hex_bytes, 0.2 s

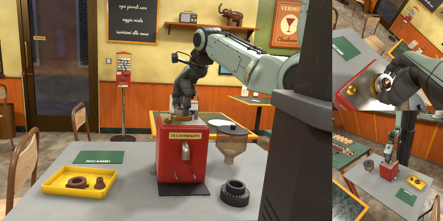R 68 157 793, 0 100 0, -28 0 96, 50, tips 20 22 149, 31 91 150, 8 91 150, -13 52 68. Camera 418, 1 21 98, 100 -5 0

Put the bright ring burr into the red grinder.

7FF80780C8057FF870B0D800800800800800800800800800800800800
